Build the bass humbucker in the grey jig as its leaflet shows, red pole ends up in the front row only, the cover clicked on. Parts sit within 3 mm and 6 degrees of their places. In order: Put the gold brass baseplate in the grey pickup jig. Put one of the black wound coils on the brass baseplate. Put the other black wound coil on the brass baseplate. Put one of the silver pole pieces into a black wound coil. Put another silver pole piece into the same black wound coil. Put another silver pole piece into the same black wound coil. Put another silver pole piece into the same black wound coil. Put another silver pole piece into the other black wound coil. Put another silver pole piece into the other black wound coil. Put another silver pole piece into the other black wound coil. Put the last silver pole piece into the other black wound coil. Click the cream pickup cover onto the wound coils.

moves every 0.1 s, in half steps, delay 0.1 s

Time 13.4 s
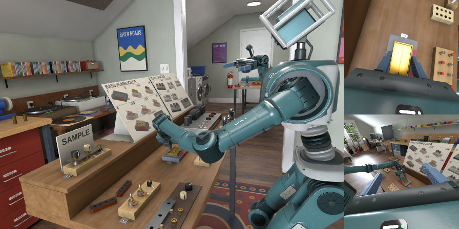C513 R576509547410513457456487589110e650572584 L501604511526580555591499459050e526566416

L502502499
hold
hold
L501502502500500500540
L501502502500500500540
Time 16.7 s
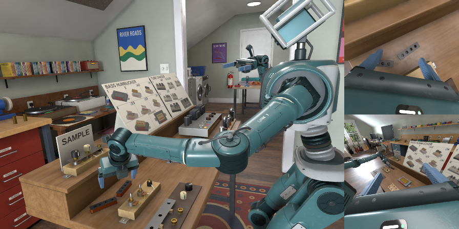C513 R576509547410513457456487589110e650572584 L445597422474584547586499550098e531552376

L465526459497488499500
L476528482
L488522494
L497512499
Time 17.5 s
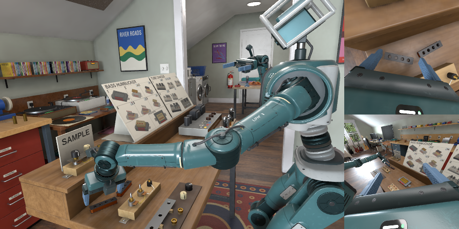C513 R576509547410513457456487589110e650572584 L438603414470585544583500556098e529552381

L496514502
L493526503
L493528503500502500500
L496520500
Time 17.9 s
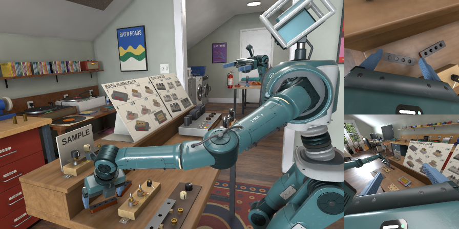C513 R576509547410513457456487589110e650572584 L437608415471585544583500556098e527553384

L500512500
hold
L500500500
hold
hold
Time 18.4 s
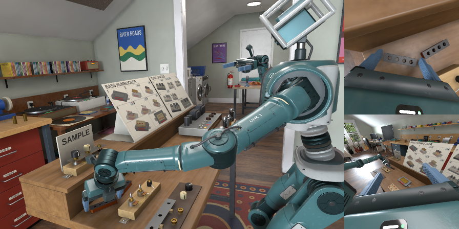C513 R576509547410513457456487589110e650572584 L437609415471585544583500556098e527554385

hold
hold
L500500500500500500479
hold
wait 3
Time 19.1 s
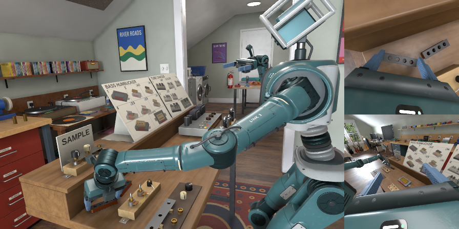C513 R576509547410513457456487589110e650572584 L437609415471585544583500556087e527554385

hold
L503490501
L511472504
L523460520500496500500
L538460548500492500500
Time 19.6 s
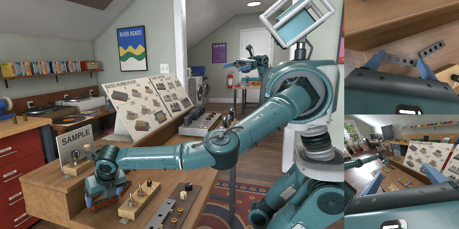C513 R576509547410513457456487589110e650572584 L439604416470585543582500557087e530553380

L548470574500488500500
L553482590502486499500e521508475
L555490598504484498500e513512490
L555490598504484498500e504510500
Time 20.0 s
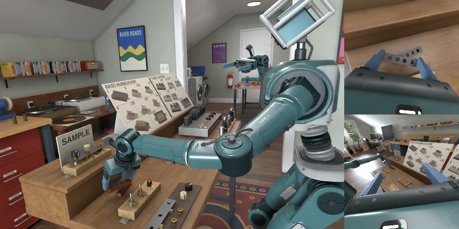C513 R576509547410513457456487589110e650572584 L450600434466585540576500565087e534554374

L555490598502484499500e498510510
L557490597501484497500e492516521
L557492597501484497500
L554492596502484499500
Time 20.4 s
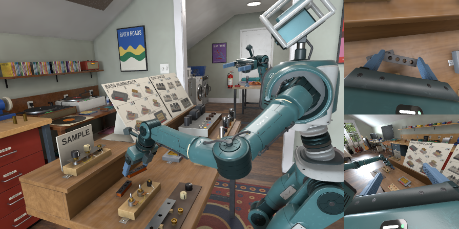C513 R576509547410513457456487589110e650572584 L462598454462585537568499574087e533557378

L554492596502484499500
L554492596502484499500
L554490596501484497500
L554490596501484497500
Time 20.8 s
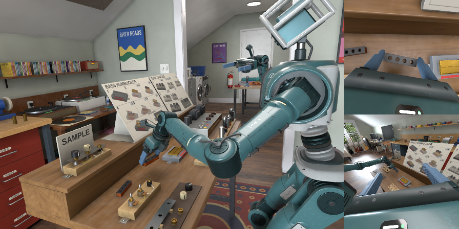C513 R576509547410513457456487589110e650572584 L474596475458585533559497581087e529562390

L556492595502484499500
L556492595502484499500
L556492595502484499500
L555492593500484500500
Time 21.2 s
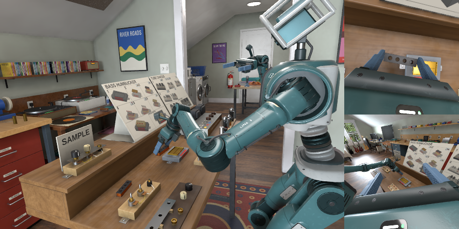C513 R576509547410513457456487589110e650572584 L486594495455585528548496587087e527566408

L549498585500486500500
L542510571500488500500
L529520548
L515526526502498499500
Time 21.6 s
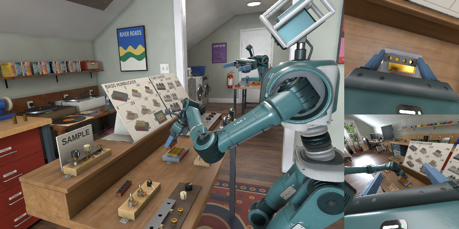C513 R576509547410513457456487589110e650572584 L495596510453585524541496591087e528568424

L504524509e501500502
Le496494497
hold
hold
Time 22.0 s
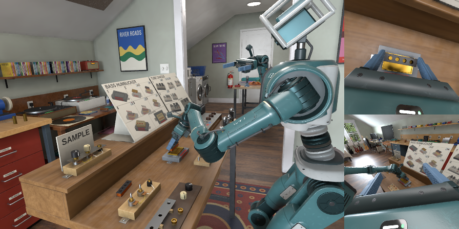C513 R576509547410513457456487589110e650572584 L496599511453585525540496591087e528568424

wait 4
L500502500
L500506500
L500510500
L500510500
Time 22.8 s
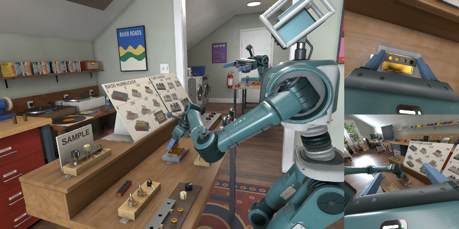C513 R576509547410513457456487589110e650572584 L495600511453585525541495591087e528569424

L500510500
L500508500
L500506500
L498504501
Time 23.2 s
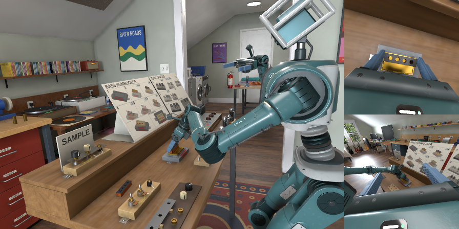C513 R576509547410513457456487589110e650572584 L495602511453585525541495591087e528569424

hold
L497502499498500501500
L497502499495500503500
L499504498495500503500e494490505
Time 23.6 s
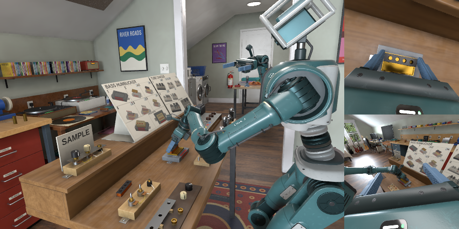C513 R576509547410513457456487589110e650572584 L495602511453585524541497591087e528569424

L500506500495500503500e492486502
L502506499e493488499
L502504499e495492498
L502502499e496496497
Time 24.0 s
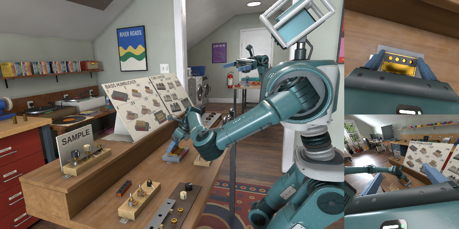C513 R576509547410513457456487589110e650572584 L495603511452585522541500591087e527567425

hold
hold
L500502500500500500518
hold
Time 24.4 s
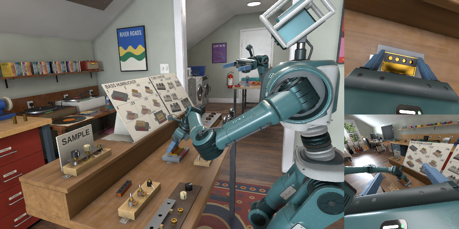C513 R576509547410513457456487589110e650572584 L495603511452585522541500591091e527566424

L500500500
hold
L500496500
L499482498
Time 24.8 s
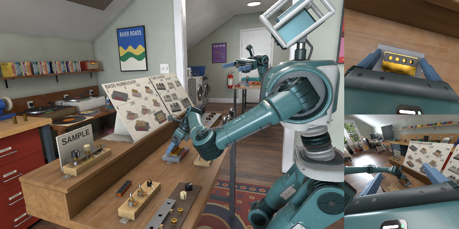C513 R576509547410513457456487589110e650572584 L495603511452585522541500591105e527566424

L493464490
L478458466501498502500
L462466438501496502500
L448480418501496502500
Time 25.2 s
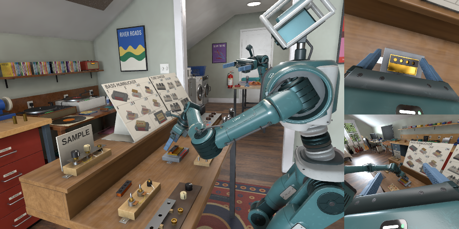C513 R576509547410513457456487589110e650572584 L491596504450584521539500592105e525563418

L444496409501496502500
L441504408501494502500
L443504407502494504500
L440502406500494504500
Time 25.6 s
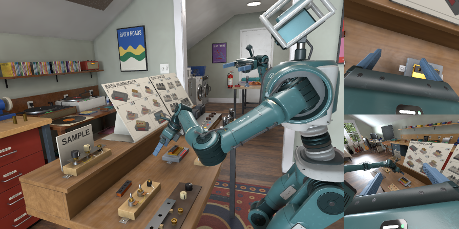C513 R576509547410513457456487589110e650572584 L479596485448583520536500593105e525561401

L442504406500494504500
L442504406
L440504406501496502500
L440502406502494504500
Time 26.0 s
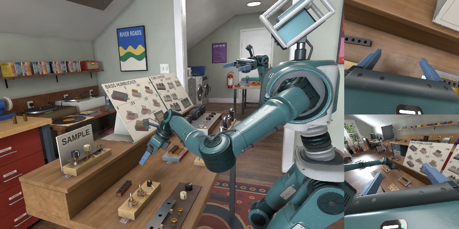C513 R576509547410513457456487589110e650572584 L466596465446582519533500594105e528558387

L442504406502494504500
L443504407500494504500
L446506413500494504500
L454514426
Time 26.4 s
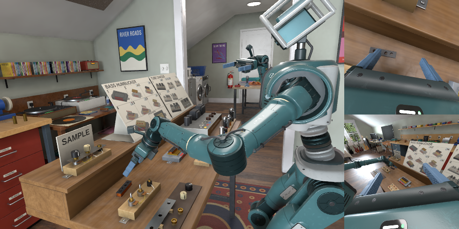C513 R576509547410513457456487589110e650572584 L454597446443580517529500596105e532555377

L465524444501498502500
L480528467
L491528485
L498518496
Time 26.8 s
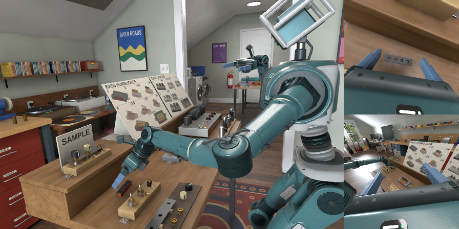C513 R576509547410513457456487589110e650572584 L448603437442580517528500596105e534555375

L500506500
hold
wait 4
L500512500
L499524498
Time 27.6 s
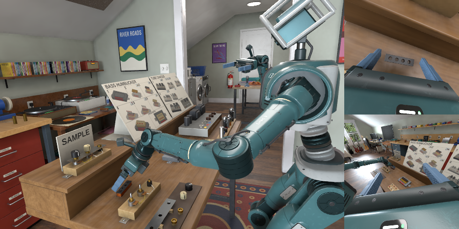C513 R576509547410513457456487589110e650572584 L448604437442580517528500596105e534556375

L500528500
L500522500
L502512499
L500504500
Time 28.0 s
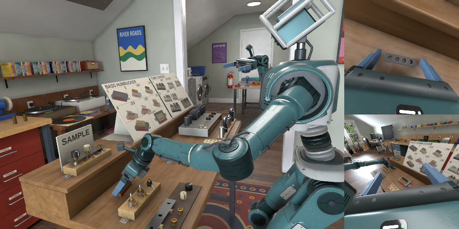C513 R576509547410513457456487589110e650572584 L448609437442580517528500596105e534558376

Le497492499
hold
hold
L502502499
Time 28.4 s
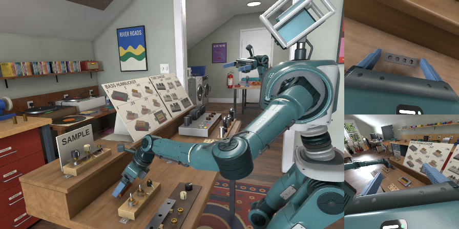C513 R576509547410513457456487589110e650572584 L448609437442580517528500596105e534557376

hold
hold
hold
L500500500499500498472
hold
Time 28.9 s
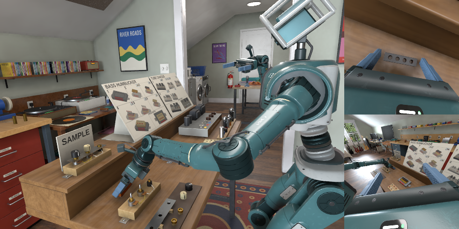C513 R576509547410513457456487589110e650572584 L448609437442580517528500596105e534557376

L500500500500500500500
L500500500
hold
hold
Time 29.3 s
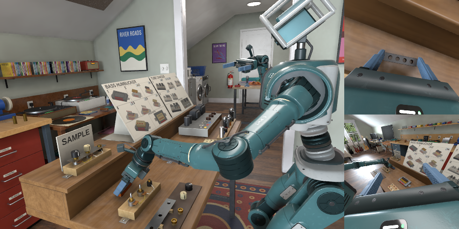C513 R576509547410513457456487589110e650572584 L448609437442580517528500596087e534557376

L501490502
L503472507
L516460524
L534458548500502500500
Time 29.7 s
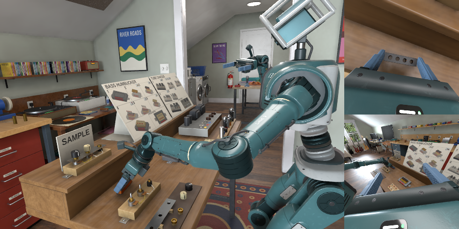C513 R576509547410513457456487589110e650572584 L450604439442580517528500596087e533555376

L551466571500504500500
L560476585502504499500
L564486589502506499500
L564488589502506499500
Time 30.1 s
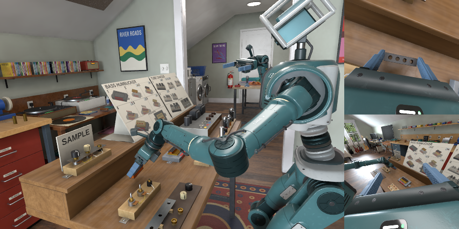C513 R576509547410513457456487589110e650572584 L462599456443580519531499595087e531557380

L565488591502506499500
L565488591502504499500
L564488589502504499500
L564488589502506499500
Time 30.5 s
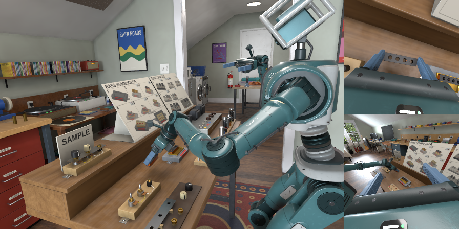C513 R576509547410513457456487589110e650572584 L476596475444580522534498594087e529562391

L565490591502506499500e485512567
L565488591502506499500
L564488589502506499500
L563488587502506499500
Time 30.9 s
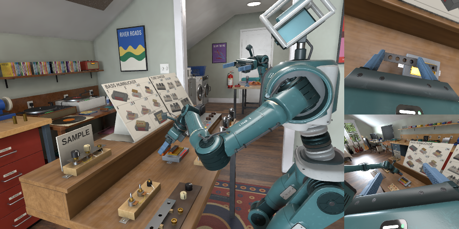C513 R576509547410513457456487589110e650572584 L490594494445580525538497592087e526565406

L556496577
L546508565502502499500
L532520545502502499500
L517526523
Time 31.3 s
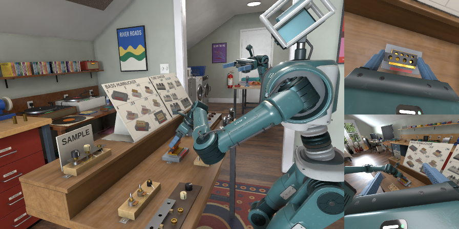C513 R576509547410513457456487589110e650572584 L500595507446580527540496592087e527567419

L506522508
hold
L500502500
hold
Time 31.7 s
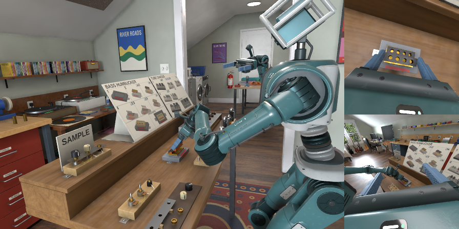C513 R576509547410513457456487589110e650572584 L501598508446580528540495591087e528568420

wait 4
L502502499
L502506499
L502508499499500503500
L500508500
L500506500500500500500
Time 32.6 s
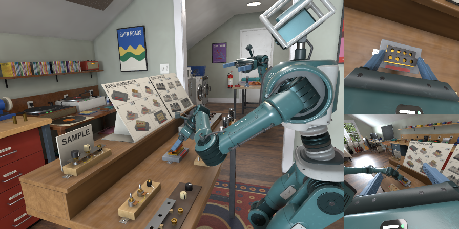C513 R576509547410513457456487589110e650572584 L501599508445579527540496592087e528569419

L500506500e494492496
L500506500e491486495
L499506503e491486500
L499508503e496492500
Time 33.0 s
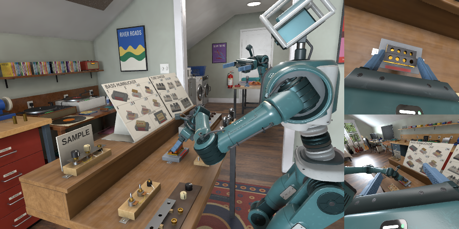C513 R576509547410513457456487589110e650572584 L501601508446579527540496592087e527567419

L501508502e497496499
L502506499e501500497
L504502498
hold
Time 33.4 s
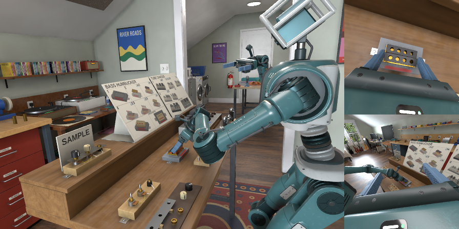C513 R576509547410513457456487589110e650572583 L501602508446580527540496592087e527567419

L501502497498500501500
L500504496495500503500
L499504498495500503500
L498506501495500503500
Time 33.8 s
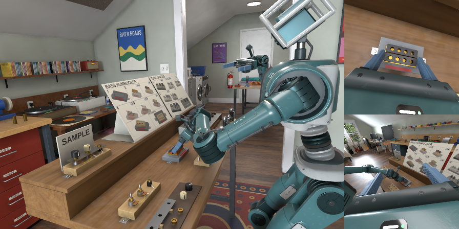C513 R576509548410513457456487589110e650572583 L501602508445579525540499592087e527567419

L498508501
L498506501
hold
hold
L498504501500500500510
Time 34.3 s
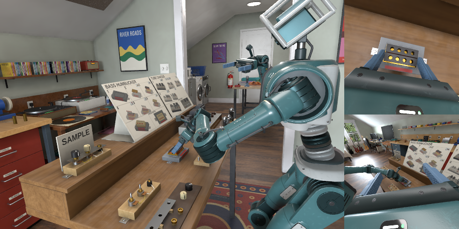C513 R576509547410513457456487589110e650572583 L501603508444579525540500592087e527567420

L498504501500500500507
hold
hold
L502498499
L502490499
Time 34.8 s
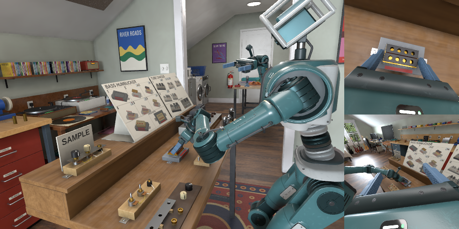C513 R576509547410513457456487589110e650572583 L501603508444579525540500592094e527567420

L500482500
L498478501
L500480500
L500486500
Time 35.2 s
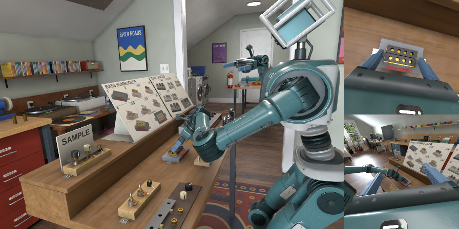C513 R576509547410513457456487589110e650572583 L501600508444579524540500592094e526566420

hold
hold
hold
L506498495500506500460
L514498491500514500460
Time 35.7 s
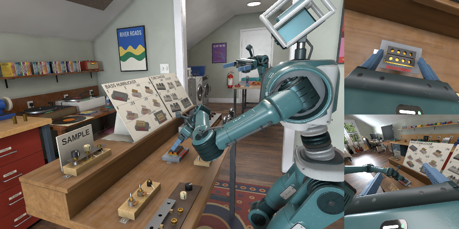C513 R576509547410513457456487589110e650572583 L501599508444579525541500591093e526565420

L523496483499524498460
L530494479499534498460
L535494475500538500460
L536496474500538500460
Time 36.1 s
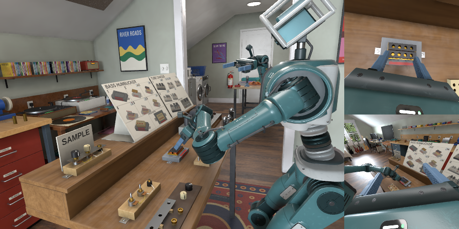C513 R576509547410513457456487589110e650572583 L506598504451580535558500581057e525564409

L536494472500538500463
L536494472500540500500
L537494471500540500500
L538494473499540498500
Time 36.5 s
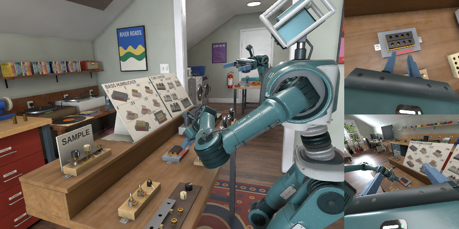C513 R576509547410513457456487589110e650572583 L514596498462579548579501562021e526561396

L538494473499538498500
L537494471500538500500
L538494469500540500500
L539494470500540500500
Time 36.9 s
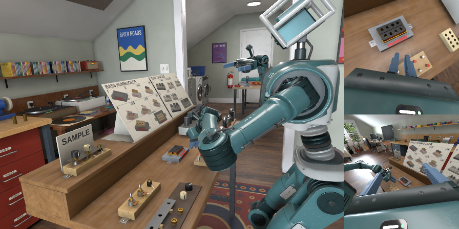C513 R576509547410513457456487589110e650572583 L522595492477580556593501537016e528556385

L537496471499538498500
L536500472499536498500e509472463
L534506473500530500500
L528514476500522500500
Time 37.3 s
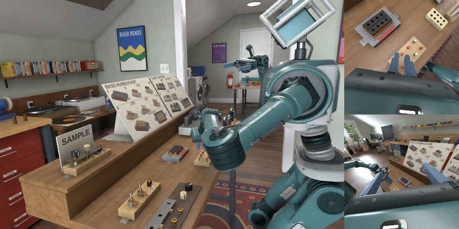C513 R576509547410513457456487589110e650572584 L530594486494580560599500510016e531551377

L518522483500512500500
L509526491
L505518496
hold
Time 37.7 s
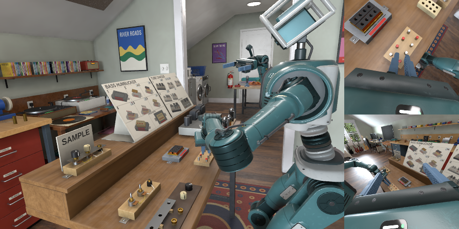C513 R576509547410513457456487589110e650572584 L534599483498580560600500502016e533552374

L500502500
hold
hold
hold
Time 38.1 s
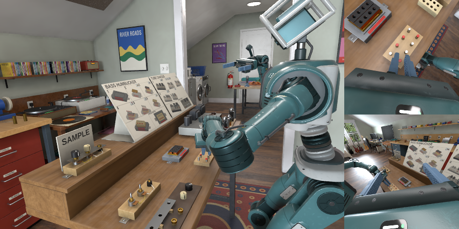C513 R576509547410513457456487589110e650572584 L534599483498580560600500503016e533552374

hold
L500512500
L500524500
L499526498
L499520498
L500512500
